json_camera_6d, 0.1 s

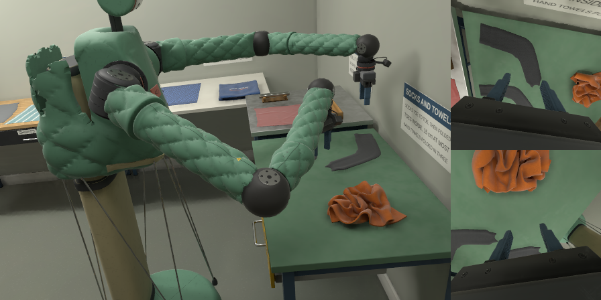R 333 -3 1356, 10 90 42, -78 34 -53, 56. L 555 -203 1548, 11 90 43, -7 44 -90, 62. Base. Camera 1617, -11 -90 -43
{"right": {"position": [0.333, -0.003, 1.356], "rotation": [0.617, 0.277, -0.737, -0.780, 0.338, -0.526], "gripper": 0.056}, "left": {"position": [0.555, -0.203, 1.548], "rotation": [0.991, -0.067, -0.116, -0.075, 0.438, -0.896], "gripper": 0.062}, "base": [0.000, 0.000, 0.000]}

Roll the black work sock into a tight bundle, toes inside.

{"right": {"position": [0.358, -0.007, 1.408], "rotation": [0.554, 0.298, -0.777, -0.825, 0.322, -0.465], "gripper": 0.052}, "left": {"position": [0.573, -0.192, 1.601], "rotation": [0.989, -0.062, -0.134, -0.094, 0.440, -0.893], "gripper": 0.059}, "base": [0.000, 0.000, 0.000]}
